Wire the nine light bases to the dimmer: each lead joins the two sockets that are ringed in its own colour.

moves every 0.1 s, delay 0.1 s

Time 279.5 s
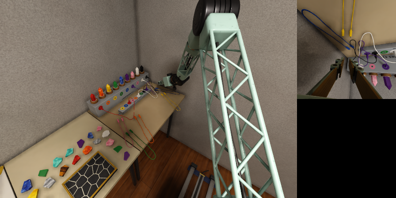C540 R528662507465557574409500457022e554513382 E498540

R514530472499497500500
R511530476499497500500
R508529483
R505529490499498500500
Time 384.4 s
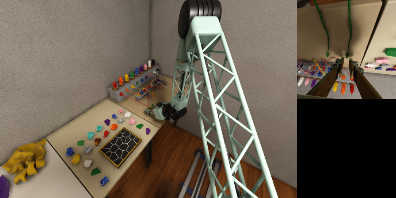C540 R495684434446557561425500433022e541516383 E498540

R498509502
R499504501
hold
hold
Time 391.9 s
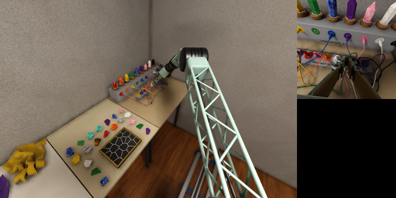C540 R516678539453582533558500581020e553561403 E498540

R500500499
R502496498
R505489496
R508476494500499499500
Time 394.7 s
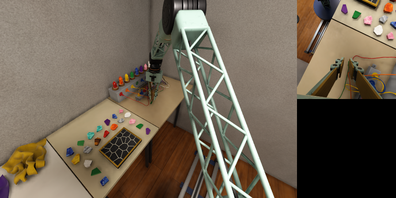C540 R506668461497599490405500531022e525511378 E498540

hold
hold
hold
R502499503
R504499506
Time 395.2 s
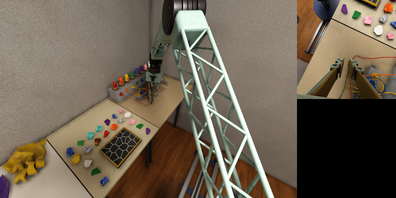C540 R506668461497599490405500531022e525511378 E498540

R504503509
R501510510
R498519510500499500500
R496526510
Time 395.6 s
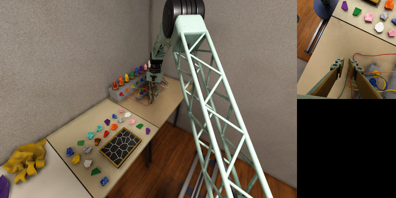C540 R507671465497599489405500531022e526514380 E498540

R494531510
R493531508
R494525506
R496516504
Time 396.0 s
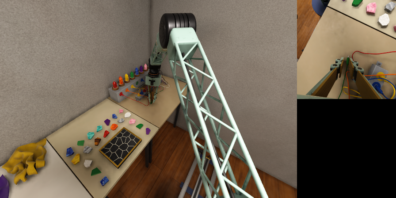C540 R505684469497599489405501531022e524525387 E498540

R498508502
hold
hold
hold
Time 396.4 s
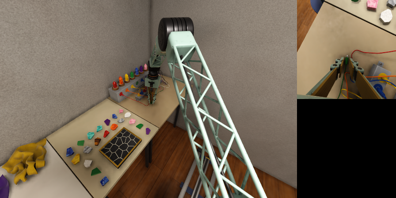C540 R504687469497599489405500531022e523529388 E498540

hold
hold
R500500500500500500478
hold
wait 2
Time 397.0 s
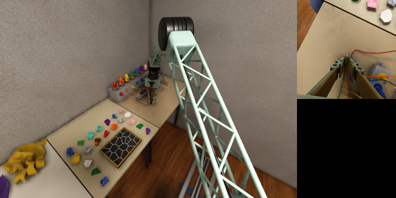C540 R504687469497599490405500531019e523528388 E498540

hold
hold
R502497500
R504491499
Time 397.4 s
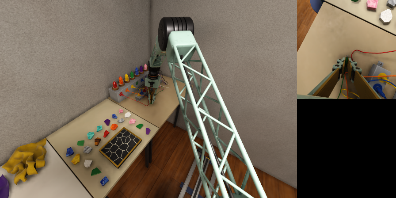C540 R504687469497599490405500531011e523528388 E498540

R508480497
R512467495
R512455496501506499500
R508449497502516498500
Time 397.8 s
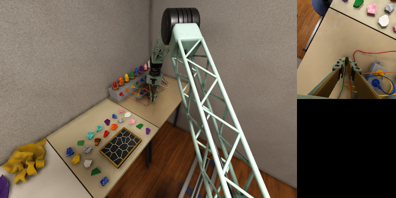C540 R508676468497600491405500532011e525522385 E498540

R501451501503524497500
R493459509503528497500
R485472520504531498500
R478483530505533498500
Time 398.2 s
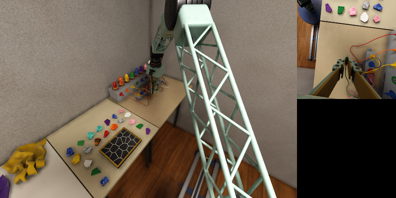C540 R507656471498600498424499565011e527507376 E498540

R474491536505534499500
R472497540506535500500
R472501540507535501500
R472501540508535502500
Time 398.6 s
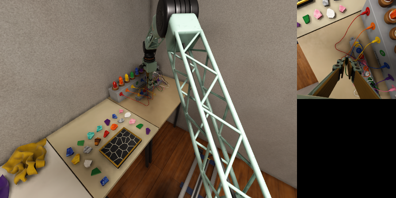C540 R496653486500600504467496594011e520513379 E498540

R472501539508535503500
R472502539509535504500
R473503539509534505500
R474504537508532505500
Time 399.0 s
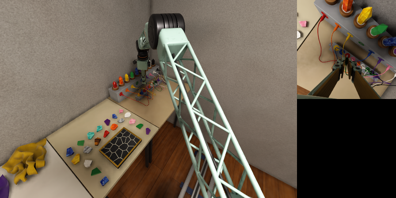C540 R484653503501599513520487597011e513526384 E498540

R477506533507527505500
R483510525506519504500
R489515517505512503500
R493525509503506502500
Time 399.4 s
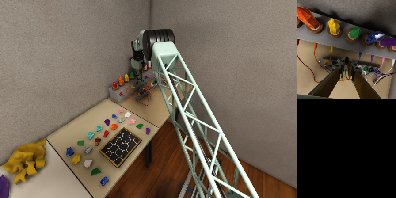C540 R476655514502598519552483584011e507539389 E498540

R495529505501503501500
R497526503
R498515501
R499507500
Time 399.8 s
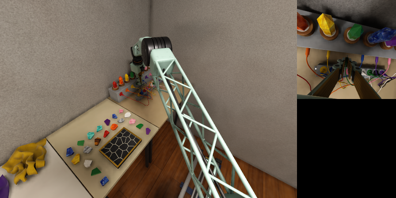C540 R474666517502598520558483579011e505547392 E498540

hold
hold
hold
hold
R497500502
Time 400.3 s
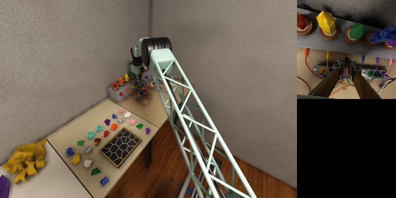C540 R473667517501598521558482580011e505547392 E498540

R495500504
R494501504
R494500504500500499500
R494500504
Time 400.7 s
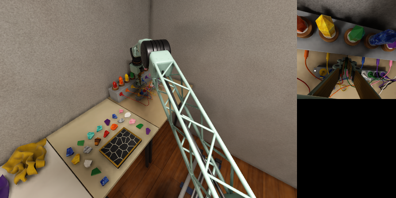C540 R472667518501598520558483580011e504550393 E498540

R494500505
R493500505
R492500506
R492501507
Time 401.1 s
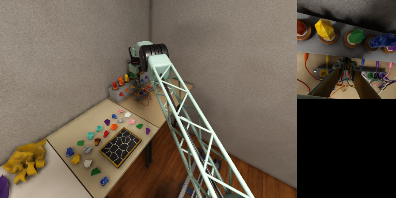C540 R470667519503598519558483580011e502555394 E498540

R492500507
R493501506502499502500
hold
hold
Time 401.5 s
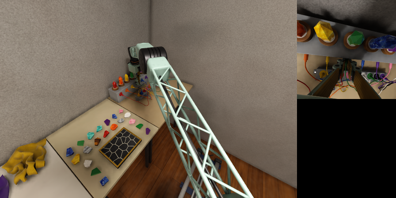C540 R469667520503598518557483580011e501558395 E498540

R496500504
R499500502502500501511
R499500501
hold
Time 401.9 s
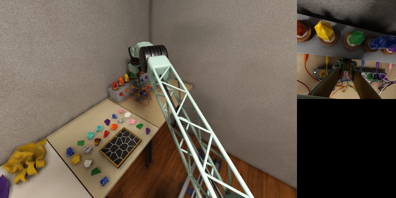C540 R469667520503598520557482580013e502556394 E498540

hold
hold
R500494499
R501487497
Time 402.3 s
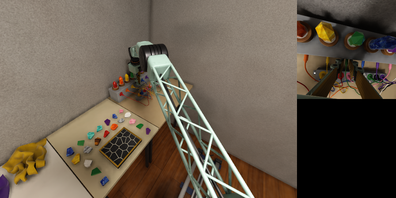C540 R469667520502598520557482580022e502555394 E498540

R502478494500498500500
R503474494499494499500
R505479495498489498500
R509489498497483497500
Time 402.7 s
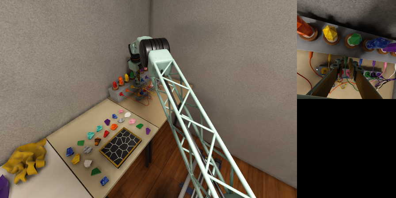C540 R470661518502598521555482581022e503547392 E498540

R516497498496475496500
R521498498495469495500
R523498498495466495500
R522500497494465495500
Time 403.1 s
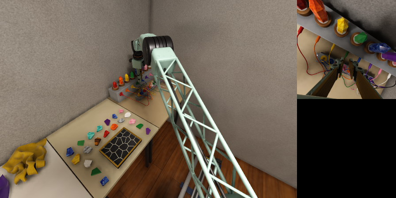C540 R476655517501599516520484597022e507546393 E498540

R523501497494464496500
R523502498494465497500
R522504498493466498500
R519507498493469498500
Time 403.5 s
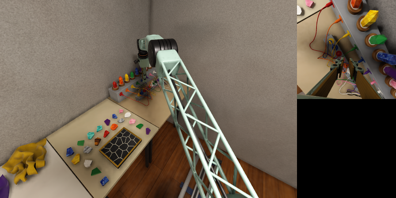C540 R486656516500600509466492594022e513550396 E498540

R513516499494477499500
R506523499496485500500
R502534500498492500500
R500538499
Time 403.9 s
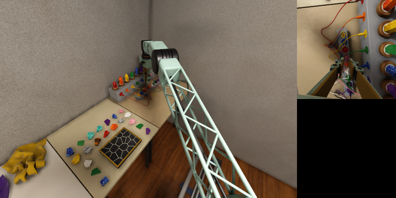C540 R492662515500600501434499575022e517563400 E498540

R500531500
R500521501
R500509500
R500504500
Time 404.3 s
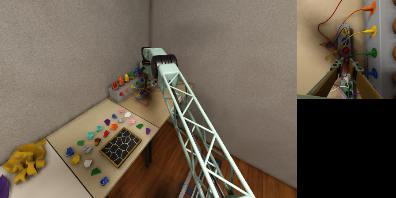C540 R492674515500600500433500574022e516570402 E498540

hold
hold
hold
R500500500500500500478
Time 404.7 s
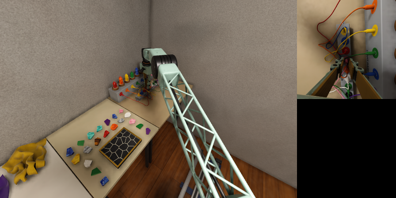C540 R492676515500600500433500574022e516570402 E498540

hold
hold
hold
hold
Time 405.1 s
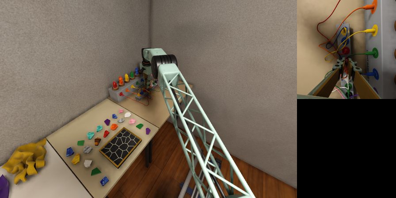C540 R492676515500600500433500574011e516570402 E498540

hold
R500501500
R500503500
R500505500
R500508500
R500510500
R500512500
hold
R500512500
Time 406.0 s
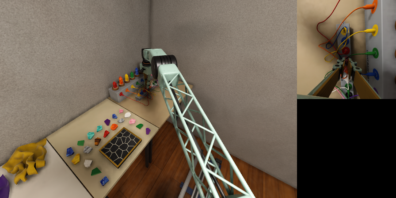C540 R492676516500600500433500574011e516570402 E498540

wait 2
R500506500
R500502500499500500511
R500501500
R500501500500500500500
hold
